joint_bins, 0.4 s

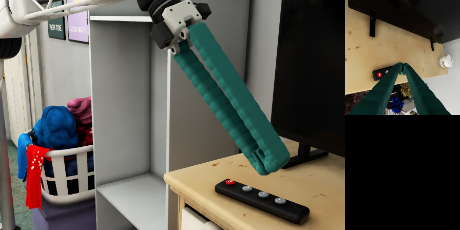R joints -24 25 55 0 59 -60, 1069 456 92, 60 27 -75, 80 -18 57, 0. Torso joints 125. Camera 1452 -12 318, -79 55 -26, 57 82 2

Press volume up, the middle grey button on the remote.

128 117 116 128 151 128 57 128
